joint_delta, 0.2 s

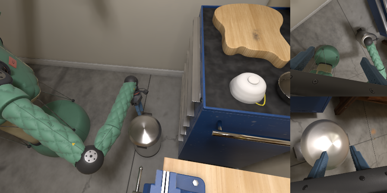R joints 43 64 -62 110 43 -116 -101, 626 -540 533, -16 -62 -76, -60 -55 58, 52. L joints 135 14 -103 80 133 -98 64, 705 -92 1214, 0 0 -100, 0 -100 0, 110. Torso joints 413. Camera 429 -991 1466, 26 48 -84, 82 -57 -7

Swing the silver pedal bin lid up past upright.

R518479458497439501426500
